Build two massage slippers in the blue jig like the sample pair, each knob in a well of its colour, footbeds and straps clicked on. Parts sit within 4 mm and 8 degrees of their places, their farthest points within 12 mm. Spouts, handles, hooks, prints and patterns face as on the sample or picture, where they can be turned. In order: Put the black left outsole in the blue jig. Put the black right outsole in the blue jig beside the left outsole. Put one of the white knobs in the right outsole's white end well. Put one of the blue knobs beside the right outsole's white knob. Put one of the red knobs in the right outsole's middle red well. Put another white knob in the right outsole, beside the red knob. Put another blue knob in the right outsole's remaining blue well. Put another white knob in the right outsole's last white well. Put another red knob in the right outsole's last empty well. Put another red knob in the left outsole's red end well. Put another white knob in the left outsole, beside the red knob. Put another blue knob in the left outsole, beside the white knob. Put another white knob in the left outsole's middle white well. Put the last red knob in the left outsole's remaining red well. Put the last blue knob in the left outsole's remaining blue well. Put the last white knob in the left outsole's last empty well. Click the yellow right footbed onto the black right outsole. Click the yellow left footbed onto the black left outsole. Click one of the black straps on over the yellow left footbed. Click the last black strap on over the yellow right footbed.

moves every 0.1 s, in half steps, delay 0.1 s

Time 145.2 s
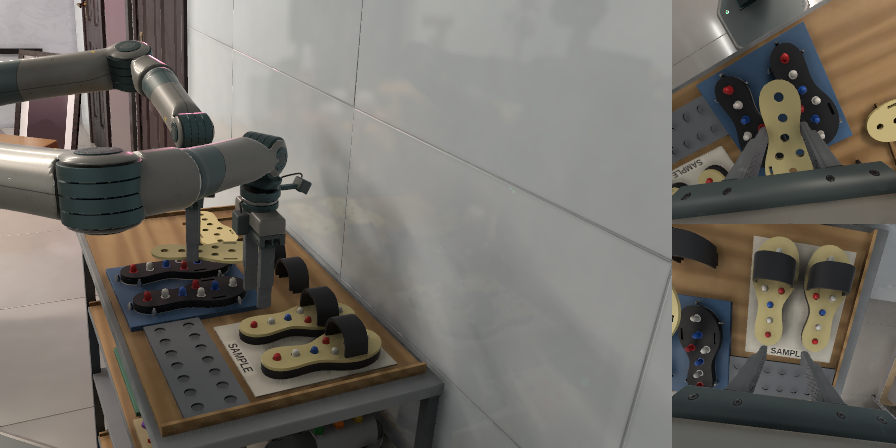C523 R476662525500600500545500411060e432587452 L435670578500600500480499598058e389584644

L478534400498458499500
L483542435499472498500
L490540468
L496526491
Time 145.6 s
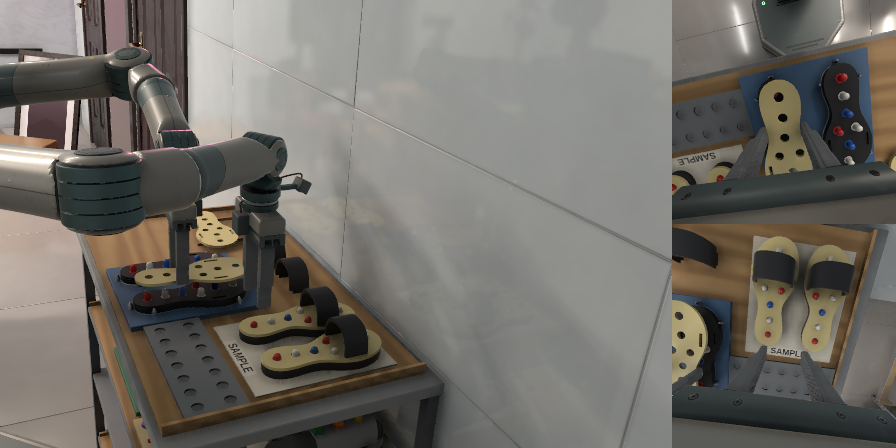C523 R476662525500600500545500411060e432587453 L432676562500600500459500591058e392587634

hold
L498500501500500500500
hold
hold
L498502501
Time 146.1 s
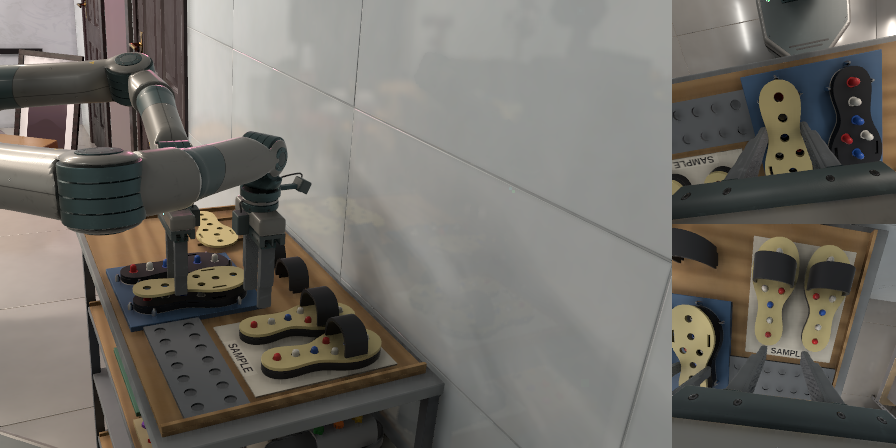C523 R476662525500600500545500411060e432587453 L432678561500600500458500591058e392588633

L498508501500498500500
L496516501
L496520499
L498522499
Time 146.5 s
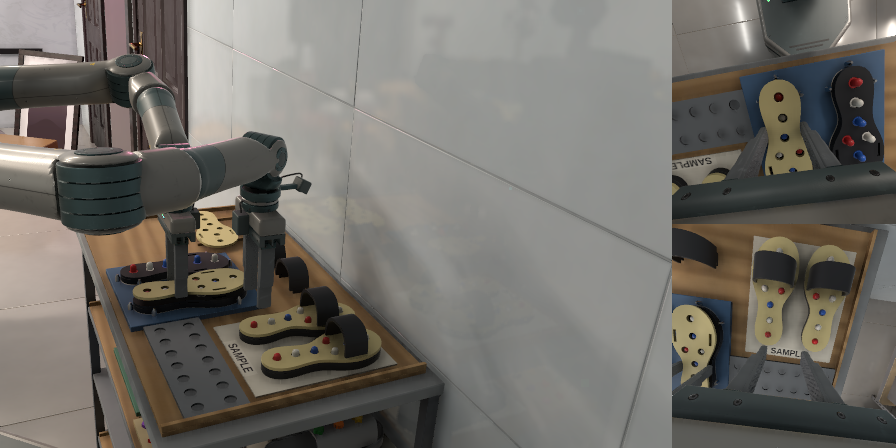C523 R476662525500600500545500411060e432587453 L432681561500600500457500590058e392590633

L498522501
L498524501
L496526501
L498534501
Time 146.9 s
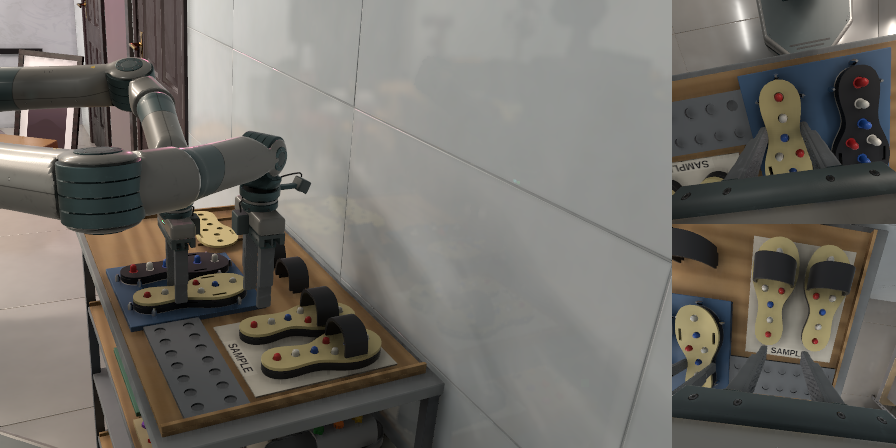C523 R476662525500600500545500411060e432587453 L432683561500600500457500590058e392591633

L498540501
L497540503
L497538503e504522495
Re500506500 L497528503e504512495
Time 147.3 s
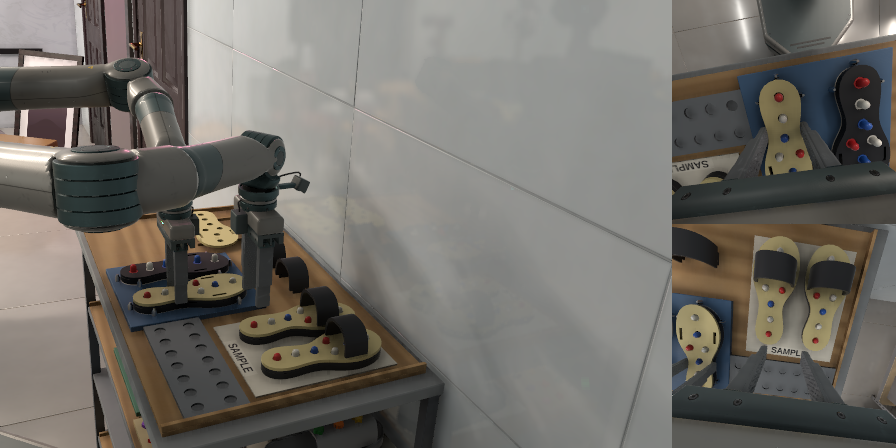C523 R476662525500600500545500411060e432587453 L432683561501600500457500590058e392591632

L497516503
L497508503
L497502503
L498500501
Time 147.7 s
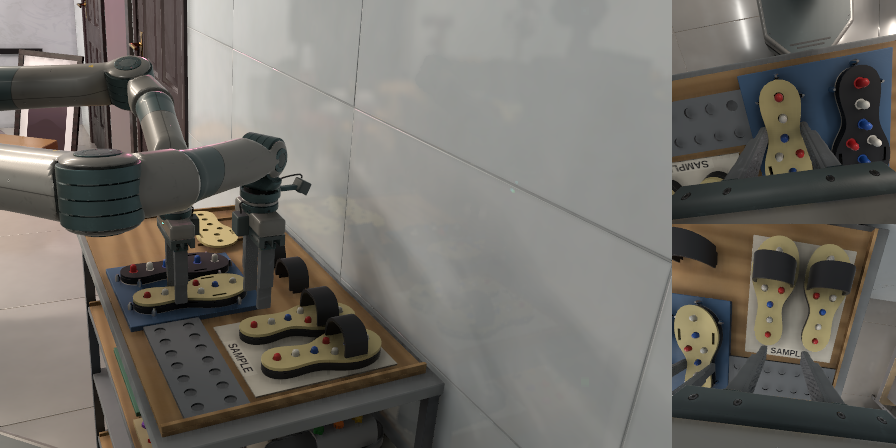C523 R476662525500600500545500411060e432588453 L432683561501600500457500590058e392590632

hold
hold
hold
hold
L498500501499500502527
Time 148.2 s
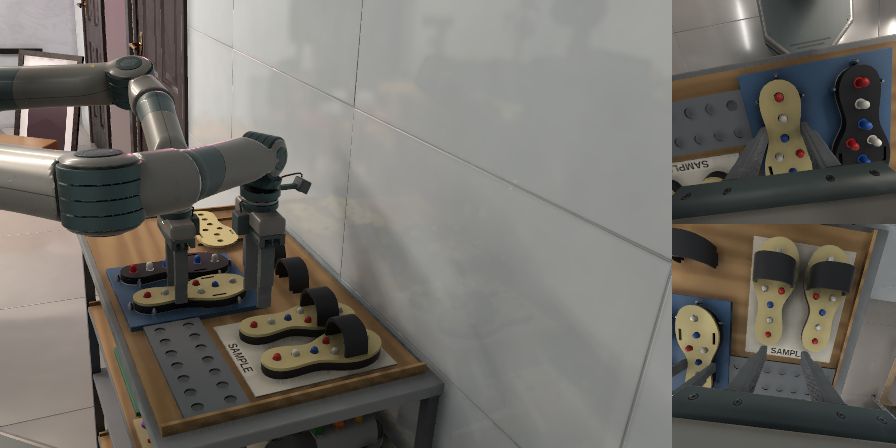C523 R476662525500600500545500411060e432588452 L432683561501600500457500590058e392590632

hold
hold
L496498501
L495494503500502500500
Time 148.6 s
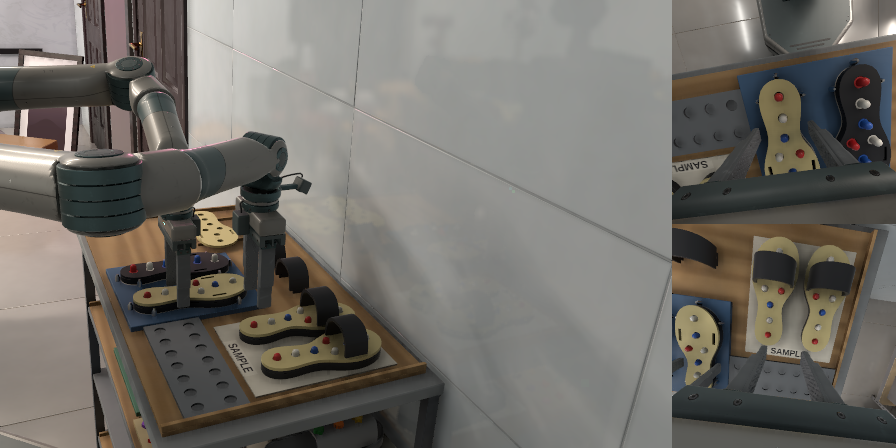C523 R476662525500600500545500411060e432588452 L432684561500600500457500590085e392590632

L495480511501506498500
L497464526501512498500
L496460557500522500500
L496468586500534500500
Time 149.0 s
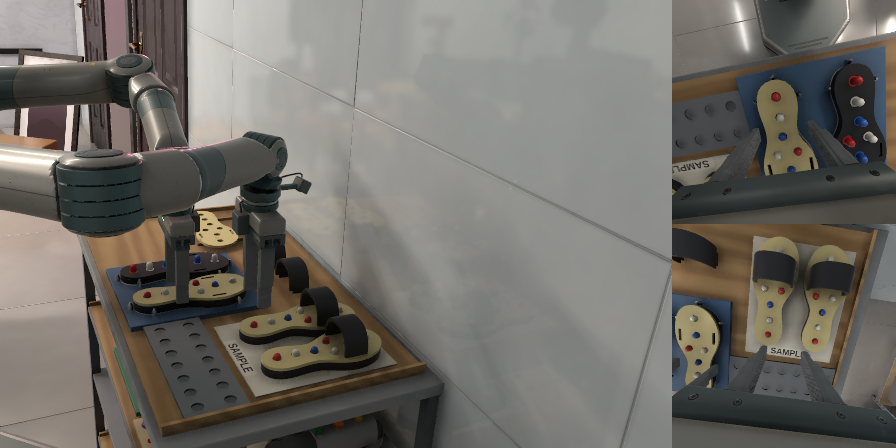C523 R476662525500600500545500411060e432588452 L432680564500600500461500592085e391587637

L494482609500542500500
L494492617500546500500
L494496617499546502500
L494498617499546502500
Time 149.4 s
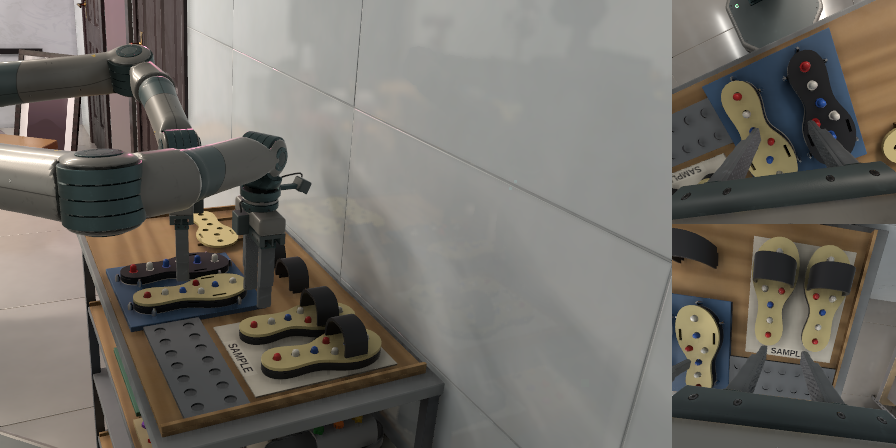C523 R476662525500600500545500411060e432588452 L431677582501600500486500599085e386586654

L494498617502546501500
L494498617502546501500
L494498617500546500500
L494500617500544500500
